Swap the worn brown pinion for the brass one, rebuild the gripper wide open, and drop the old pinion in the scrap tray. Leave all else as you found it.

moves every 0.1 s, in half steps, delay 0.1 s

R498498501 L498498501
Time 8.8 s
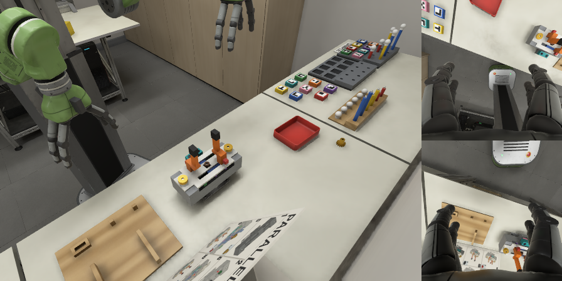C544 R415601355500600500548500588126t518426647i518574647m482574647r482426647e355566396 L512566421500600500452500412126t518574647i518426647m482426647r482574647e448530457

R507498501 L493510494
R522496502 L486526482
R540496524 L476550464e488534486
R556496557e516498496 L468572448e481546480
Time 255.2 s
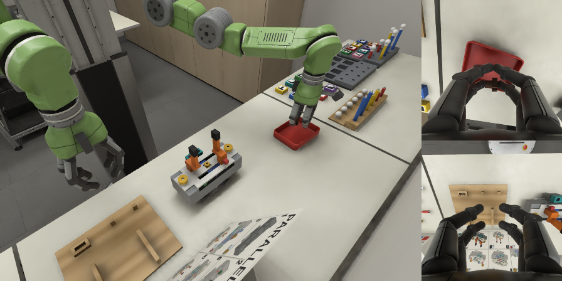C544 R434598325500600500574500567026t518479646i518521647m482521646r482479646e384561379 L564630399500600500443500418000t518509646i518496646m482481647r482517646e495565434

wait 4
L498512501
L498526501
L496538502
L496542502
L498534501
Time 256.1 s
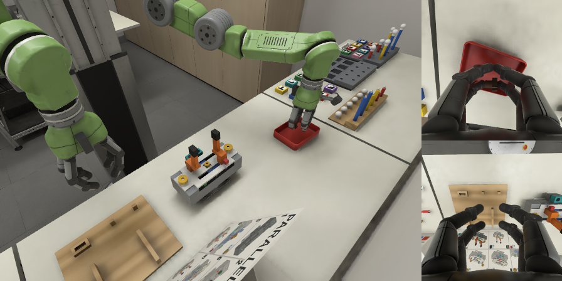C544 R434598325500600500574500567026t518479646i518521647m482521646r482479646e384561379 L564635399500600500443500418000t518509646i518496646m482481647r482517646e496566434

L498522501
hold
hold
hold
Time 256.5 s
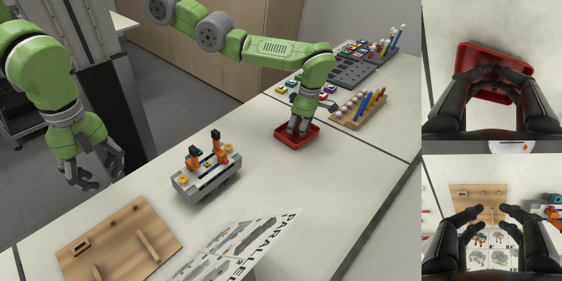C544 R434598325500600500574500567026t518479646i518521647m482521646r482479646e384561379 L564641399500600500443500418000t518509646i518496646m482481647r482517646e496567434

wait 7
Lt500499500i500502499m500504499r500496499
Lt500506501i500492501m500500499r500501500
Lt500515501i500481501m500495500r500506500
Lt500517500i500478501m500493500r500508500
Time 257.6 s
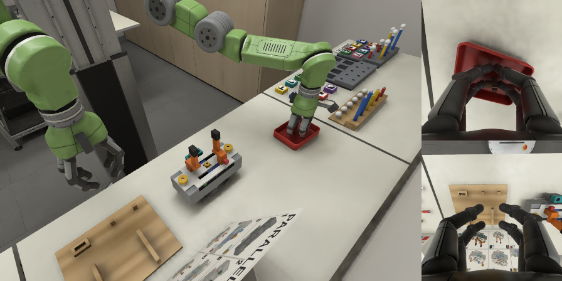C544 R434598325500600500574500567026t518479646i518521647m482521646r482479646e384561379 L564641399500600500443500418004t518513646i518492646m482481646r482518646e496567434

Lr500507500
Li500492500
Lt500501500
hold
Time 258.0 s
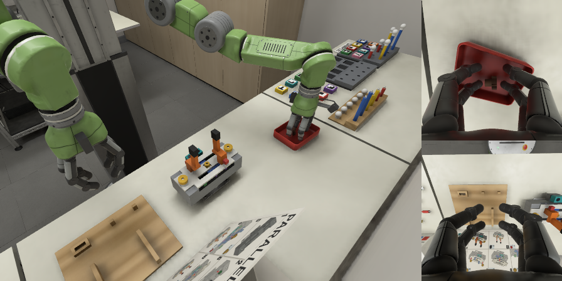C544 R434598325500600500574500567026t518479646i518521647m482521646r482479646e384561379 L564641399500600500443500418038t518527646i518473647m482474647r482526646e496567434

hold
Lt500499501i500501500
hold
Lt500499500
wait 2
L498490501
L498474501
L496452502
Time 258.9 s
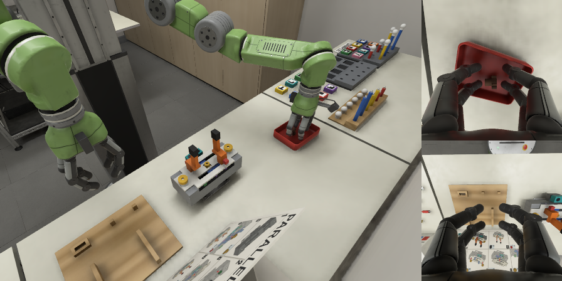C544 R434598325500600500574500567026t518479646i518521647m482521646r482479646e384561379 L564639399500600500443500418036t518526646i518474647m482474647r482526646e496567434

L495428504
L488412512
L471412525501496502500
L454422541501494502500
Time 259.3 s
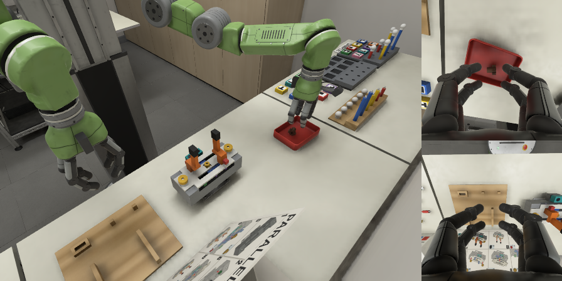C544 R434598325500600500574500567026t518479646i518521647m482521646r482479646e384561379 L562623401500600499444500417036t518526646i518474647m482474647r482526646e492565436

L441430555503492501500
L435438562503492501500
L436444559502492504500
L443450552502492504500
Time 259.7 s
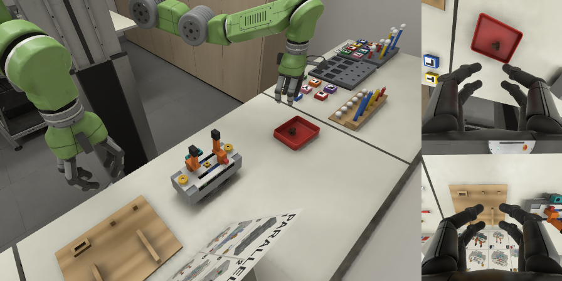C544 R434598326500600500574500567026t518479646i518521647m482521646r482479646e384561379 L550610413501600499448500415036t518526646i518474647m482474647r482526646e480565444

L455458543502492504500
R500500500 L466470532
L477480523
L486490514501498502500
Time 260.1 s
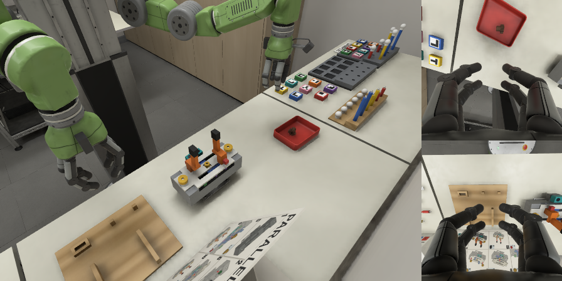C544 R434598325500600500574500567026t518479646i518521647m482521646r482479646e385562379 L543603420500600499451500413036t518526646i518474647m482474647r482526646e474562448

L494494507
hold
hold
hold
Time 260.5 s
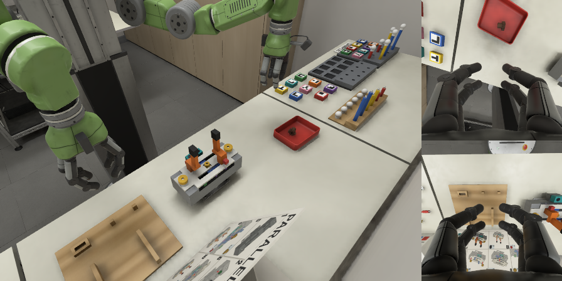C544 R434598325500600500574500567026t518479646i518521647m482521646r482479646e385562379 L542603420500600500452500412036t518526646i518474647m482474647r482526646e473562448

hold
hold
hold
hold
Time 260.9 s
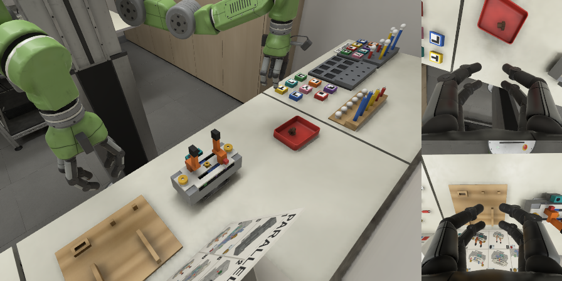C544 R434598325500600500574500567026t518479646i518521647m482521646r482479646e385562379 L542603420500600500452500412036t518526646i518474647m482474647r482526646e474562448

hold
hold
hold
hold
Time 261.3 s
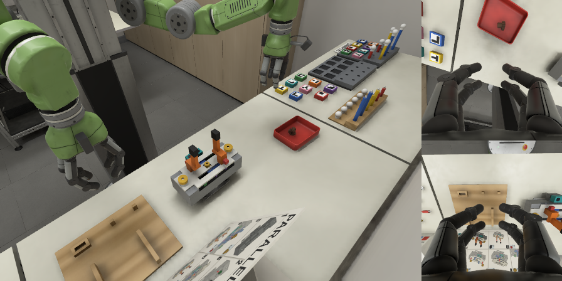C544 R434598325500600500574500567026t518479646i518521647m482521646r482479646e385562379 L542603420500600500452500412036t518526646i518474647m482474647r482526646e474562448

done
